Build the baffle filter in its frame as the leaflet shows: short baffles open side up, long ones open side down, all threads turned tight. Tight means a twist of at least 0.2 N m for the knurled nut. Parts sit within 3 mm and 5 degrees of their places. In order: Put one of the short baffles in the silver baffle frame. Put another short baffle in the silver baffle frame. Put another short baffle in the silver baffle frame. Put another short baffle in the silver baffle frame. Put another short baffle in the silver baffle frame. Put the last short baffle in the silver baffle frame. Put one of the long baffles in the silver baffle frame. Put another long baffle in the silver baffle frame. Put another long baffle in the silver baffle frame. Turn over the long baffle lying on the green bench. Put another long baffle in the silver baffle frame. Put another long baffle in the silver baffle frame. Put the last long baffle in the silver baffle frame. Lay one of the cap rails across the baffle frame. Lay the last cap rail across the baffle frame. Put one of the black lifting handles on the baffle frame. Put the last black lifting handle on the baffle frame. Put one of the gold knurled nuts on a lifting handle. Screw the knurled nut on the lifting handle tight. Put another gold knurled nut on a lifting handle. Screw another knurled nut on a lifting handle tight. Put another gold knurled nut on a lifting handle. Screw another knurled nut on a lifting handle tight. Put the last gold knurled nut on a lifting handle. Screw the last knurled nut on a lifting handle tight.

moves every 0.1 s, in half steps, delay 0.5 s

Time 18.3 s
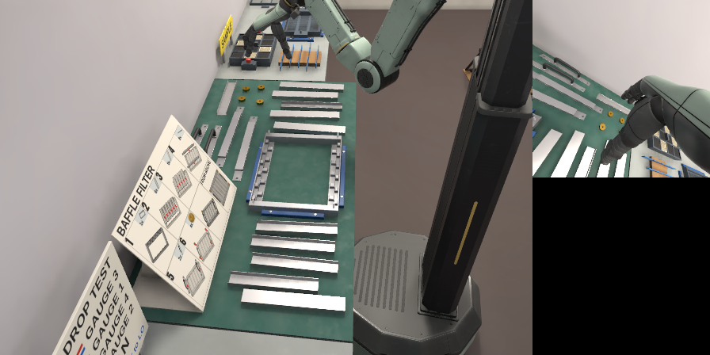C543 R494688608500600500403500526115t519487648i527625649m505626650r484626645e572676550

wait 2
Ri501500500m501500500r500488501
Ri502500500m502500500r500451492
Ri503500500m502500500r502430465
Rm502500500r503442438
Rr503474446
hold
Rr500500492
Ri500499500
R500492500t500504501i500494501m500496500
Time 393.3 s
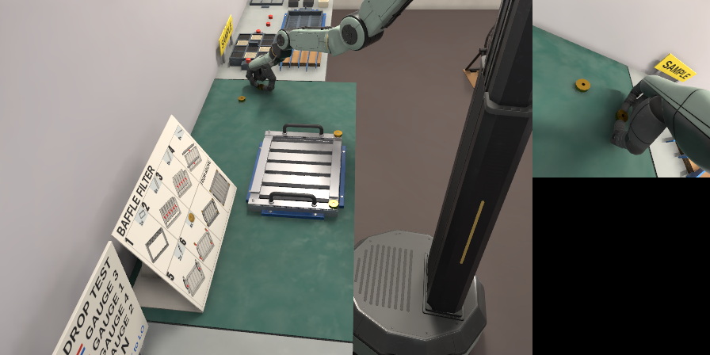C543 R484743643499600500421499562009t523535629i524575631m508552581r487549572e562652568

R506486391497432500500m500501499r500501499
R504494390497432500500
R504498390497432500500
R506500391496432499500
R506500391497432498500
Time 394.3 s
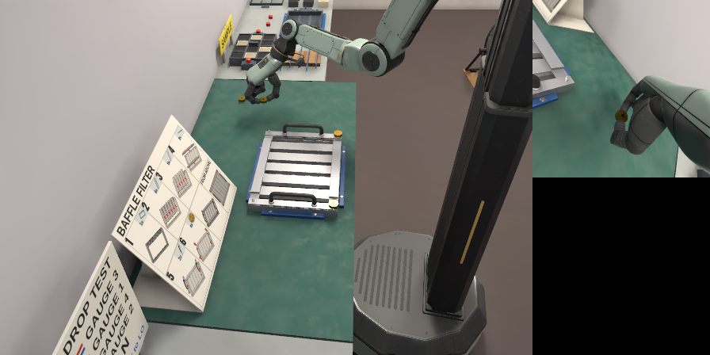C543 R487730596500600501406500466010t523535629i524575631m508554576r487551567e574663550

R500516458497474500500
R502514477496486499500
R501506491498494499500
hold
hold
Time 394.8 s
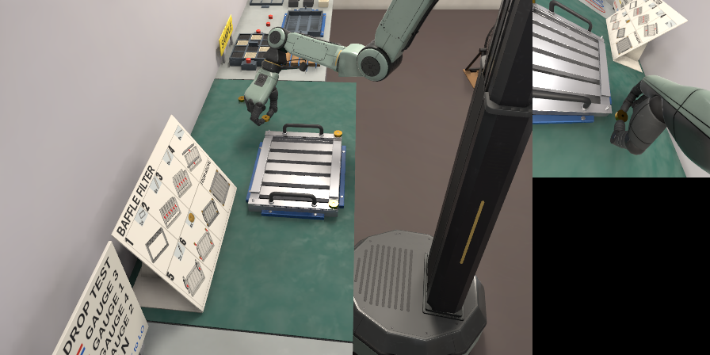C543 R489730570499600501439500421010t523535629i524575631m508554576r487551567e572664545

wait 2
R504500498494500501500
R505500496492500501500
R506500495
R507502493
R506502492
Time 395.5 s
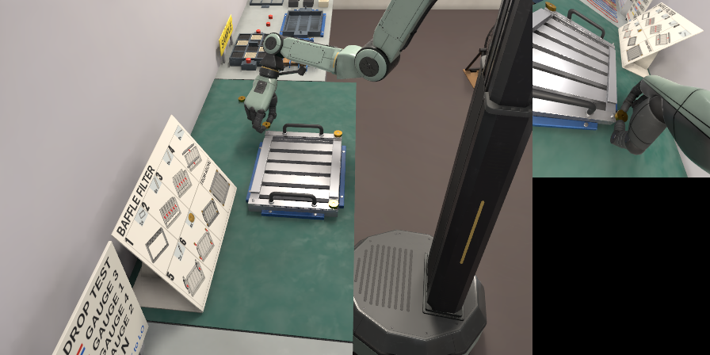C543 R489732566500600500447500415010t523535629i524575631m508554576r487551567e570663545

R505502493
R502502497
R501504498
R500506500
R500506500
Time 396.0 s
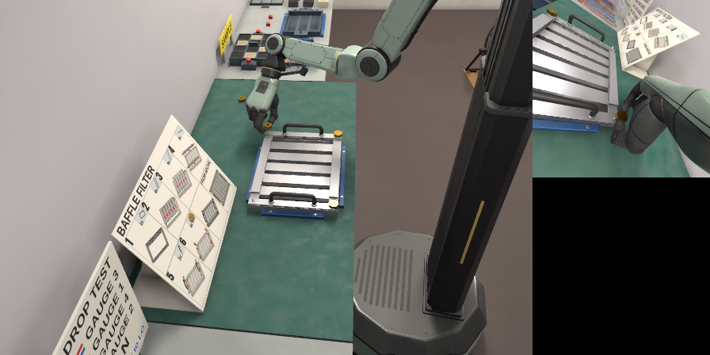C543 R490733564499600496447496415010t523535629i524575631m508554576r487551567e571664545

R500506500
R500508500
R500508500
R500506500500502500500
R502504501500516500500
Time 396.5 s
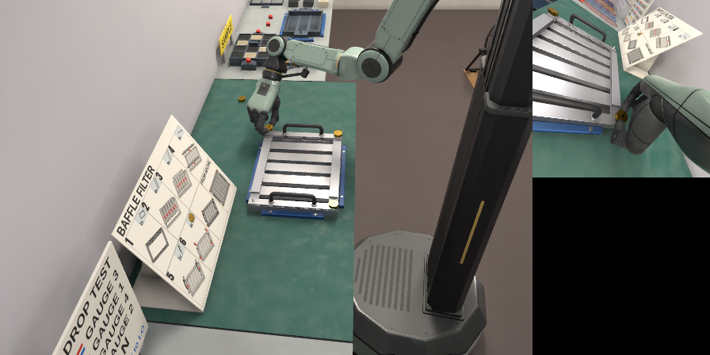C543 R491734563499600496447496415010t523535629i524575631m508554576r487551567e572664544

R502500501500530500500
R502500501502536501500
R502500501502536501500
R502500501500536500500
R502500501500536500500
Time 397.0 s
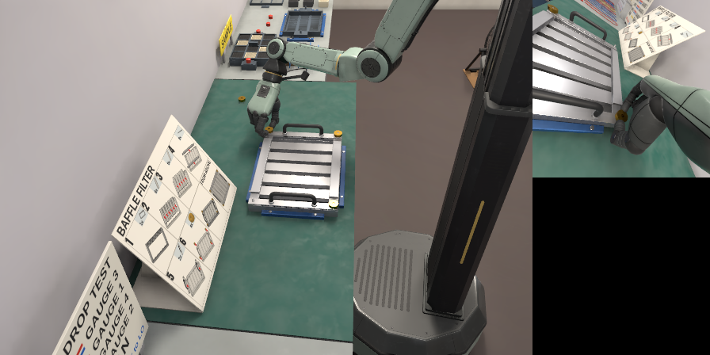C543 R491736563499600496446496416010t523535629i524575631m508554576r487551567e572664544

R502500501500536500500
R502500501502534501500
R502500501502528501500
R502500501499520502500t502504499i501494497
hold
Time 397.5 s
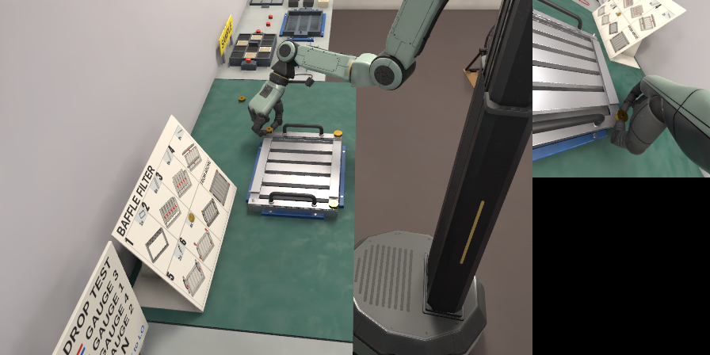C543 R491736564498600497422497437010t522536629i524575631m508554576r487551567e581667538

hold
hold
R501502498t500503499i500496498
R503502500501500498500t500501500i500499500
R504498501501498498500t500499500i500501500
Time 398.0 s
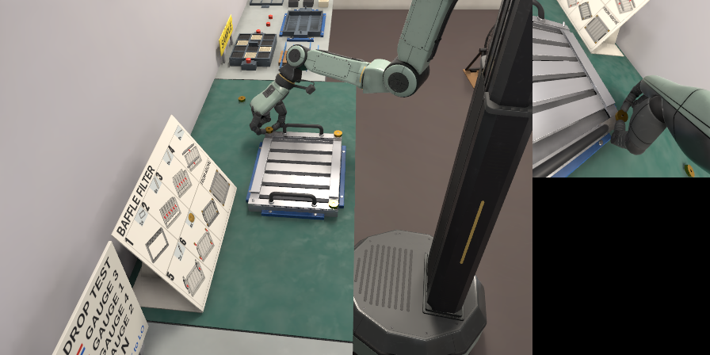C543 R491736564497600497408496462010t522536629i524575631m508554576r487551567e588669532

R504494501500494500500
R506492502500490500500t500498500
R508488503501488498500i500500499
R507486505503488500500t500496500i500501499
R507486505503486500500t500494500i500505498m500499505r500499504
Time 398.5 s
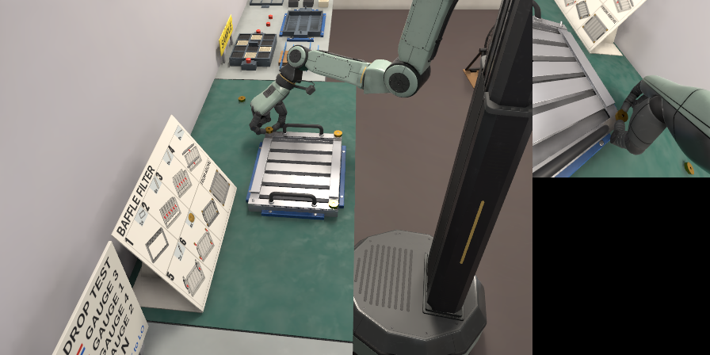C543 R492736564497600498407497462010t523535629i524575630m508554576r487551567e588669532

R507488505501486498500t499491501i499509498m500498508r500499506
R505490503501488498500t498490503i498512499m500498509r500499506
R502492504501488498500t495490509i497511507m500500507r500499507
R504494505501488498500t497490513i498506511m500501505r500499506
R504496505501490498500t499492514i498508517m500501504r500499505
